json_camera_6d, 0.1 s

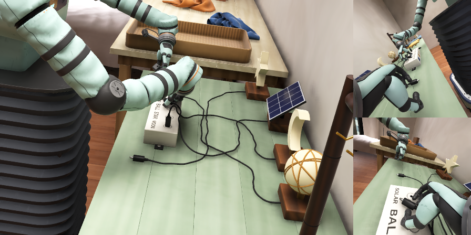R -21 -41 1397, -49 66 57, 51 -31 80, 16, tips 14 19 90, 14 59 91, 6 36 63. L -62 -159 1616, -28 96 10, -33 -19 92, 17, tips 13 -19 91, 14 -60 91, 5 -37 62. Camera 605, 12 -90 -43
{"right": {"position": [-0.021, -0.041, 1.397], "rotation": [-0.709, -0.681, 0.184, 0.510, -0.315, 0.801], "gripper": 0.016, "thumb": [0.014, 0.019, 0.090], "index": [0.014, 0.059, 0.091], "middle": [0.006, 0.036, 0.063]}, "left": {"position": [-0.062, -0.159, 1.616], "rotation": [-0.902, -0.224, -0.370, -0.332, -0.192, 0.924], "gripper": 0.017, "thumb": [0.013, -0.019, 0.091], "index": [0.014, -0.060, 0.091], "middle": [0.005, -0.037, 0.062]}}

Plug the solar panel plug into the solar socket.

{"right": {"position": [-0.021, -0.040, 1.397], "rotation": [-0.709, -0.680, 0.186, 0.510, -0.314, 0.801], "gripper": 0.012, "thumb": [0.014, 0.024, 0.090], "index": [0.014, 0.054, 0.091], "middle": [0.006, 0.036, 0.063]}, "left": {"position": [-0.061, -0.159, 1.616], "rotation": [-0.901, -0.224, -0.370, -0.332, -0.192, 0.924], "gripper": 0.017, "thumb": [0.013, -0.019, 0.091], "index": [0.014, -0.060, 0.091], "middle": [0.005, -0.037, 0.062]}}
